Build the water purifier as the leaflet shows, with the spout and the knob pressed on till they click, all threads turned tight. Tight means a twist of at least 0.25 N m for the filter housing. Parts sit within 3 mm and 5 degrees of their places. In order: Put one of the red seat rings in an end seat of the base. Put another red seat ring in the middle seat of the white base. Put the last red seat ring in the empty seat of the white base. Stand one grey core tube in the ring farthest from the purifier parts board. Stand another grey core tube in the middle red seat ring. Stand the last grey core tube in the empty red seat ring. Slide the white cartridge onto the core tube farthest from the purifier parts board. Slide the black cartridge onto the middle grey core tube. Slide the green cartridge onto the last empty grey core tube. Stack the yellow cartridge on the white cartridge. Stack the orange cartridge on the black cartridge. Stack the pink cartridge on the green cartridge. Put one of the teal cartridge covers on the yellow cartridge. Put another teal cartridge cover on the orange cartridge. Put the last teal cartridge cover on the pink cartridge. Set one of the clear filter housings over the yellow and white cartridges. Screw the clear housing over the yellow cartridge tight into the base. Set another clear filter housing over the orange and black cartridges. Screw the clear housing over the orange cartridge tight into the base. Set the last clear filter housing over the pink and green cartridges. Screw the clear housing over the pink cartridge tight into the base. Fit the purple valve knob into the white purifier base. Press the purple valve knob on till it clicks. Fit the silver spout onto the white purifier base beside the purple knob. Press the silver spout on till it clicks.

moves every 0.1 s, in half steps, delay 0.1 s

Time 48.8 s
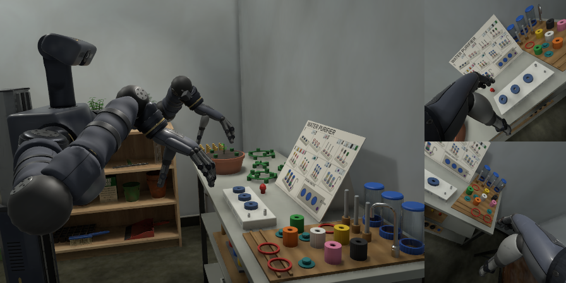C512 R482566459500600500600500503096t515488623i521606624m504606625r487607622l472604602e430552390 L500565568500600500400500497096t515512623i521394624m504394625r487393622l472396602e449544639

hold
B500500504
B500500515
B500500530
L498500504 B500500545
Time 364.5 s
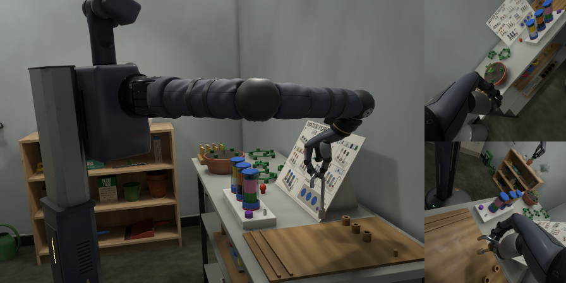C512 R569577498498600496432501573003t515538624i524556625m507557625r490543556l478542550e524519444 L431549683500600500401500513000t515458624i523449625m506449625r490459560l479459555e341520651

R461498532501464501500
R461498532500464503500
R461498535499462501500
R461498535499462501500
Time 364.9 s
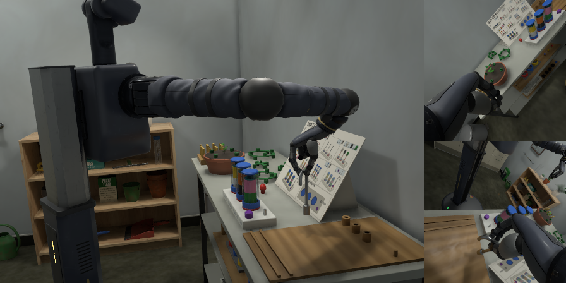C512 R561577504498600496415500552003t515538624i524556625m507557625r490543556l478542550e526519447 L431549683500600500401500513000t515458624i523449625m506449625r490459560l479459555e341520651

R461498532500464503500
R461498532500464503500e516492524 Le500502500
R461498532501462501500
R463496533500462500500
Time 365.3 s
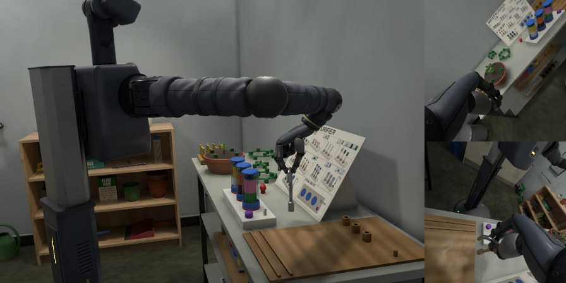C512 R553577511498600495404500526003t515538624i524556625m507557625r490543556l478542550e529519452 L431549683500600500401500513000t515458624i523449625m506449625r490459560l479459555e341520651

R463498533499464501500m499491496
R463498533500464503500
R461498532500464503500
R466498528499468501500
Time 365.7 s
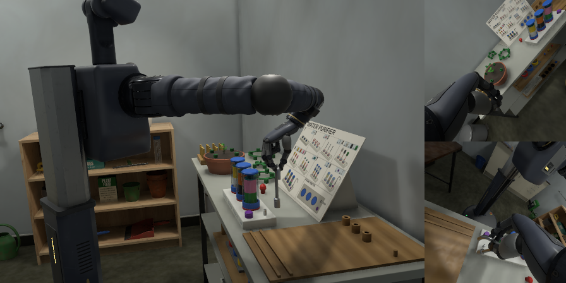C512 R545576519499600495400499499003t516538624i524556625m507556625r490543556l478542550e533518458 L431549683500600500401500513000t515458624i523449625m506449625r490459560l479459555e341520651

R472498523499474501500
R484500515501484501500
hold
hold
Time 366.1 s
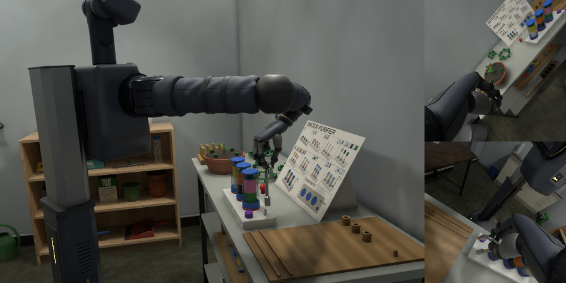C512 R540576523499600494401498483002t516538624i524556625m507556625r490543556l478542550e536518463 L431549683500600500401500513000t515458624i523449625m506449625r490459560l479459555e341520651

hold
hold
R495500491506500500500
R491504481510500502500
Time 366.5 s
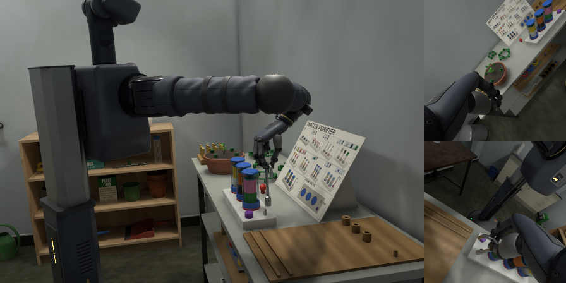C512 R540576522499600495401498483000t516541623i524554624m507554624r490543556l478542550e536518463 L431549683500600500401500513000t515458624i523449625m506449625r490459560l479459555e341520651

R493508480510500502500t500510496m499498499
R495510486507500502500
R497510494504500502500t499497503i500499502m500500503r500497511l501497509
R500510500
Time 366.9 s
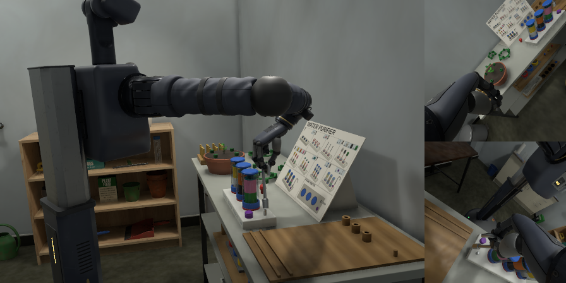C512 R539578519498600501401498483000t516545622i523553624m506552623r490543556l478542551e533519457 L431549683500600500401500513000t515458624i523449625m506449625r490459560l479459555e341520651

R500508500t500499502i500497501m501498502
R500508500t500505498i499496498m500498498r500500502
Rt501511496i499494497m500496497r500500497l500501498
R500502500t501513495i498494497m499495497l501500497
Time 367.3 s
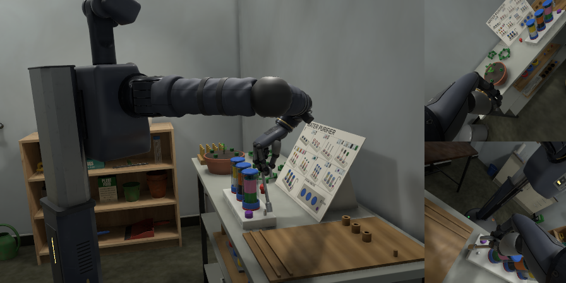C512 R539580519497600501401497483000t515542624i524551626m506551625r490540566l479539559e533519457 L431549683500600500401500513000t515458624i523449625m506449625r490459560l479459555e341520651

Rr500500497l501500497
Ri498494498r500500497l501501498
R500502500t501511495m500495497r500500497l501500498
R500512500t501512495l500500498
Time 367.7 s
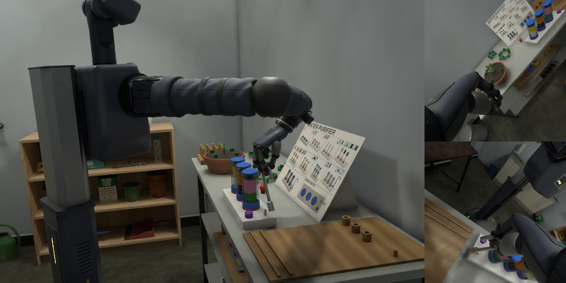C512 R539580519497600501401498483000t515544624i523552625m506551625r490540562l479539556e533520457 L431549683500600500401500513000t515458624i523449625m506449625r490459560l479459555e341520651

R500522500i499493497r500500497l500500498
R499518499l500500498
Rt501513495m499494497r500501497l500501498
Rl500501498
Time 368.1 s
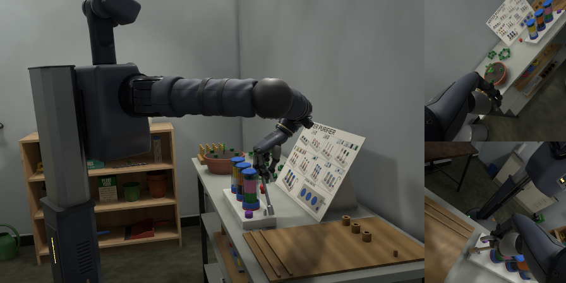C512 R539584519497600501401497483000t515544623i524551625m506551624r490540559l479540553e533520458 L431549683500600500401500513000t515458624i523449625m506449625r490459560l479459555e341520651

R500498500
Rt501510496i498495498m500496498
Rt500503499i499498499m500499499
R500500500500498500500t500499500i500501500m500501500r500500501l500500501
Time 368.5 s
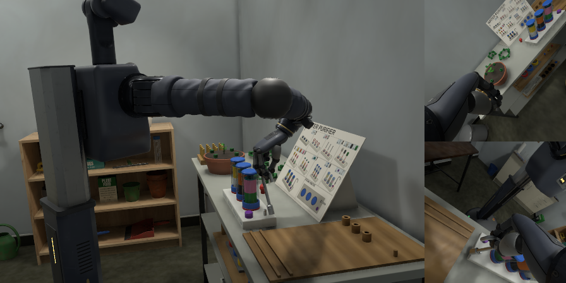C512 R539583519497600501401497483000t515544623i524551625m506551624r490541557l479541552e533520458 L431549683500600500401500513000t515458624i523449625m506449625r490459560l479459555e341520651

Rt500498500i500502500m500502500
R500498500500500500500t500497500i500503500m500503500
R500494500t500491500i500509500m500509500r500500502l500500502
R500490500t500490500i500509500m500510500l500500503
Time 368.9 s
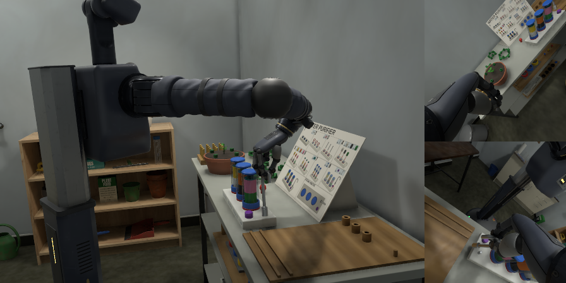C512 R539583519497600501402497483000t515541624i524554625m506554625r490541558l478541553e533520458 L431549683500600500401500513000t515458624i523449625m506449625r490459560l479459555e341520651

R499476501500502497500m500508500r500501504l500499503
R499462501499502496500t500495501r500500504l500500503
R499458499497500497500m501501501l500500502
R499464499l500500502
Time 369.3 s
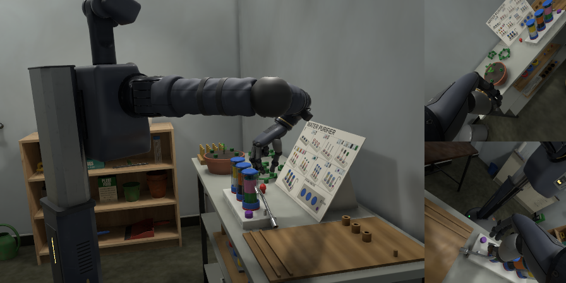C512 R539577519499600501401499483016t515532624i524562625m506563625r490541563l478540556e532519457 L431549683500600500401500513000t515458624i523449625m506449625r490459560l479459555e341520651

R500480500499500499500r500500502
Rl500500501
Rr500500502l501500501
R500500500l501499502
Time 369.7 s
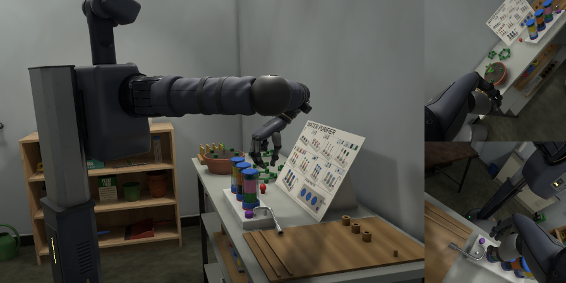C512 R539574519500600500401500483017t515531625i524562625m507563626r490541565l478540558e532519457 L431549683500600500401500513000t515458624i523449625m506449625r490459560l479459555e341520651

B500500499
B500500494
B500500484
B500500471
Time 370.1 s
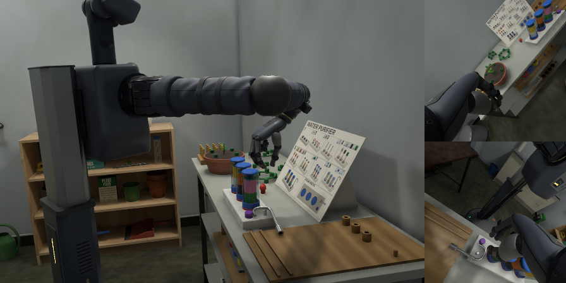C512 R538574518500600500401500484017t515531625i524562625m507563626r490541566l479539560e532519456 L432549683500600500401500514000t515458624i523449625m506449625r490459560l479459555e342520652

R502500496 L503500497 B500500459
B500500449
L503498497 B500500441
R499500499 B500500434
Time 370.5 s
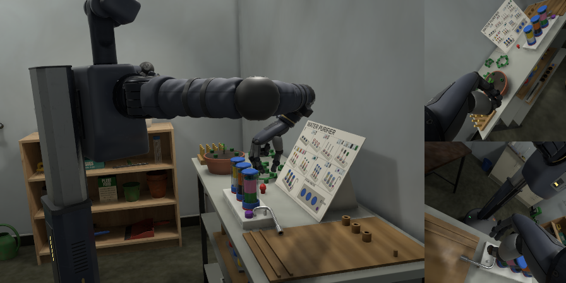C512 R536574501500600500400500497017t515531625i524562625m507563625r490541566l479539560e523519443 L452549679500600500404500527000t515458624i523449625m506449625r490459560l479459555e356520659

R499500499 L501500499 B500500427
L501500499 B500500423
R500500497 L501500499500502500500 B500500420
B500500420
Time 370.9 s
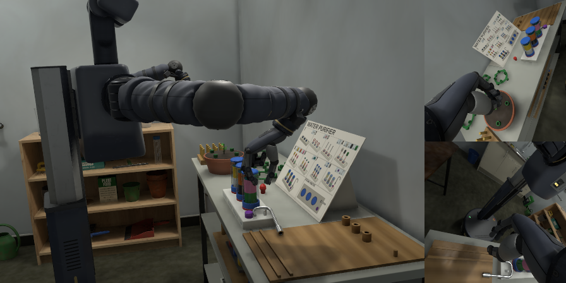C512 R527574475500600500402500519017t515531625i524562625m507563625r490541566l479539560e503519421 L484549666500600500412500547000t515458624i523449625m506449625r490459560l479459555e385520667

B500500421
B500500425
B500500429
B500500436
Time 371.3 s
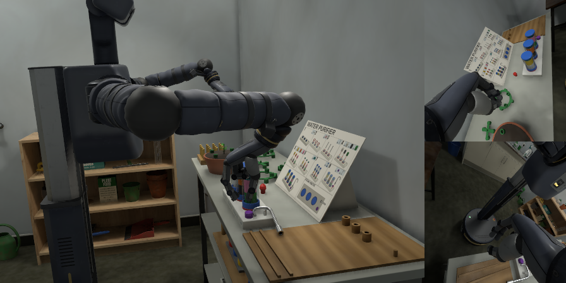C512 R514574452500600500408500538017t515531625i524562625m507563625r490541566l479539560e475519402 L511549648500600500424500564000t515458624i523449625m506449625r490459560l479459555e418520669

B500500444
B500500454
R500500503 L497500503 B500500464
B500500476
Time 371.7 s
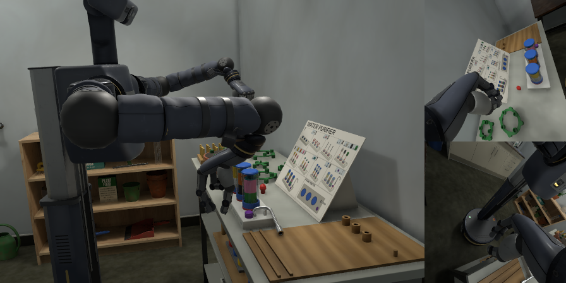C512 R498574434500600500416500554017t515531625i524562625m507563626r490541566l479539560e453519393 L531549627500600500437500577000t515458624i523449625m506449625r490459560l479459555e442520666

B500500487
R503498503 L498500504500498500500
hold
hold
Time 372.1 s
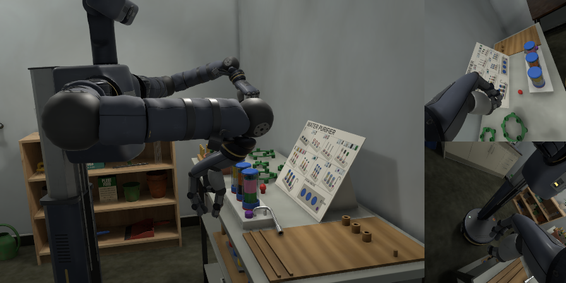C512 R495574432500600500418500557017t515531625i524562625m507563626r490541566l479539560e447519391 L534549624500600500439500579000t515458624i523449625m506449625r490459560l479459555e448520664

hold
hold
R504494504501510501500t500497500i500503500m500503500
R508490512501522501500
R512492519501530501500
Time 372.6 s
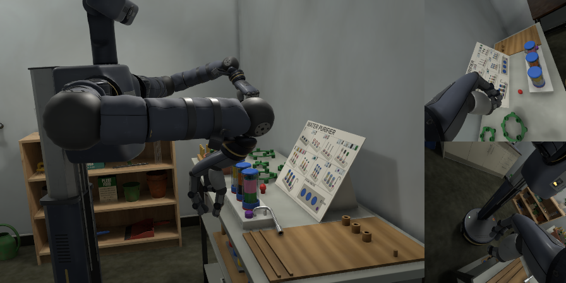C512 R496573432499600500420499559018t515530625i524563625m507563626r490541566l479539560e447519392 L534549624500600500439500579000t515458624i523449625m506449625r490459560l479459555e447520664

R514498525503536503500
R518504529503538503500
R521510535503538503500
R525514542503538503500
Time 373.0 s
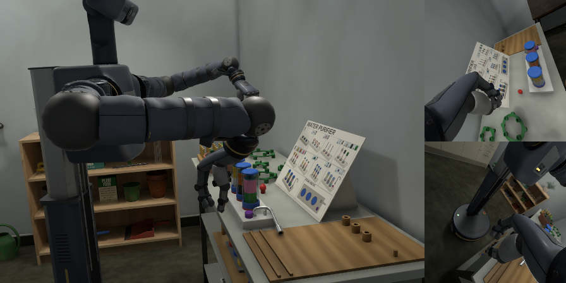C512 R499573437498600502437497577023t515528625i524565625m507566626r490541566l479539560e447519391 L533549624500600500439500579000t515458624i523449625m506449625r490459560l479459555e447520664

R529516547503538503500
R532520554503536503500
R534526559503536503500
R535528560503538503500
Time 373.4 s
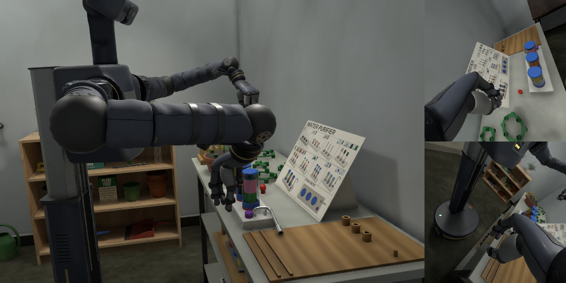C512 R505576447496600504460495592023t515528625i524565625m507566626r490541566l479539560e450520392 L533549624500600500439500579000t515458624i523449625m506449625r490459560l479459555e447520664

R534528556503538503500e522500507
R531524550503538503500
R527520545501538501500
R525520542503538500500
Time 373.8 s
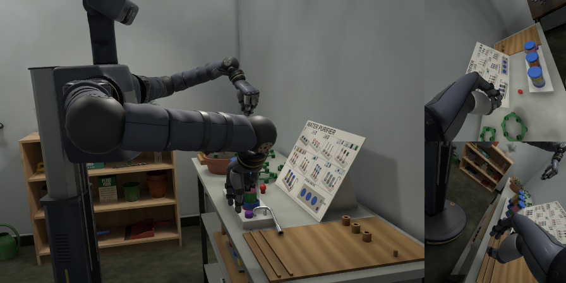C512 R512582459494600507487492599023t515528625i524565625m507566626r490541566l479539560e455521394 L534549624500600500439500579000t515458624i523449625m506449625r490459560l479459555e447520664

R525520542503538500500
R525520542503538503500
R525520542503538503500
R526522541503538503500
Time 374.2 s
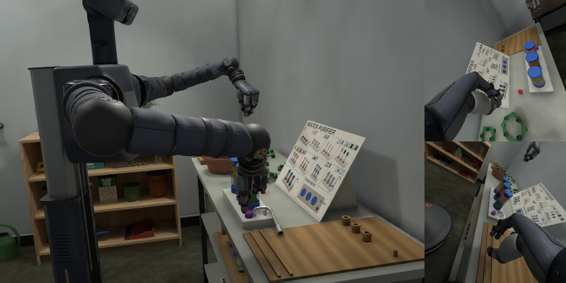C512 R517586469495599510516491598023t515528625i524565625m507566626r490541566l479539560e457522395 L533549624500600500439500579000t515458624i523449625m506449625r490459560l479459555e447520664

R525520542503536503500
R525520542503536503500
R525520542501538501500e528494513
R526520541501540501500e533486516
